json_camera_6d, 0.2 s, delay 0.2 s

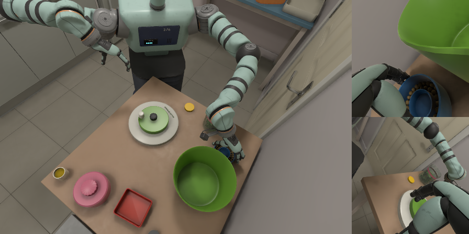R -231 -200 698, -8 51 86, 98 19 -2, 81, tips 13 -10 103, 18 89 104, 3 90 105. L 197 139 701, -8 51 86, -80 -55 25, 81, tips 13 19 99, 18 -90 104, 3 -82 105. Base. Camera 687, 8 -51 -86
{"right": {"position": [-0.231, -0.200, 0.698], "rotation": [0.173, -0.841, 0.512, 0.982, 0.189, -0.021], "gripper": 0.081, "thumb": [0.013, -0.010, 0.103], "index": [0.018, 0.089, 0.104], "middle": [0.003, 0.090, 0.105]}, "left": {"position": [0.197, 0.139, 0.701], "rotation": [-0.601, 0.662, -0.449, -0.796, -0.550, 0.254], "gripper": 0.081, "thumb": [0.013, 0.019, 0.099], "index": [0.018, -0.090, 0.104], "middle": [0.003, -0.082, 0.105]}, "base": [0.000, 0.000, 0.000]}

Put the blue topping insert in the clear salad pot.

{"right": {"position": [-0.231, -0.200, 0.698], "rotation": [0.173, -0.841, 0.512, 0.982, 0.190, -0.020], "gripper": 0.081, "thumb": [0.013, -0.010, 0.103], "index": [0.018, 0.089, 0.104], "middle": [0.003, 0.090, 0.105]}, "left": {"position": [0.197, 0.140, 0.702], "rotation": [-0.600, 0.662, -0.449, -0.796, -0.550, 0.254], "gripper": 0.072, "thumb": [0.013, 0.001, 0.105], "index": [0.018, -0.071, 0.107], "middle": [0.003, -0.078, 0.105]}, "base": [0.000, 0.000, 0.000]}
